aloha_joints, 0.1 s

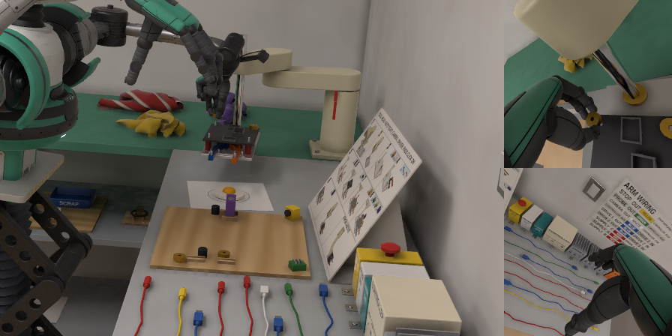R joints 12 98 35 94 98 -95 9, 393 -472 456, 0 0 -100, 100 0 0, 96, tips 15 -12 123, 21 106 124, 4 106 125, -13 107 122, -28 104 102. L joints 108 87 -107 101 -118 112 -51, 365 558 153, 0 1 -100, 48 -88 -1, 16, tips 15 -29 124, 24 -62 125, 6 -59 125, -10 -43 56, -22 -41 51. Torso joints 293. Base. Camera 566 -1638 713, -4 95 -31, 99 7 8
[1.891, 1.514, -1.871, 1.769, -2.067, 1.947, -0.894, 0.16, 0.015, -0.029, 0.124, 0.024, -0.062, 0.125, 0.006, -0.059, 0.125, -0.010, -0.043, 0.056, -0.022, -0.041, 0.051, 0.214, 1.716, 0.616, 1.639, 1.705, -1.661, 0.153, 1.00, 0.015, -0.012, 0.123, 0.021, 0.106, 0.124, 0.004, 0.106, 0.125, -0.013, 0.107, 0.122, -0.028, 0.104, 0.102, 0.293, 0.000, 0.000, 0.000]

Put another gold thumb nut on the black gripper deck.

[1.887, 1.517, -1.871, 1.770, -2.059, 1.941, -0.882, 0.01, 0.016, -0.042, 0.121, 0.022, -0.054, 0.124, 0.006, -0.055, 0.123, -0.010, -0.044, 0.056, -0.021, -0.041, 0.052, 0.214, 1.716, 0.616, 1.639, 1.704, -1.661, 0.153, 1.00, 0.015, -0.012, 0.123, 0.021, 0.106, 0.124, 0.004, 0.106, 0.125, -0.013, 0.107, 0.122, -0.028, 0.104, 0.102, 0.293, 0.000, 0.000, 0.000]
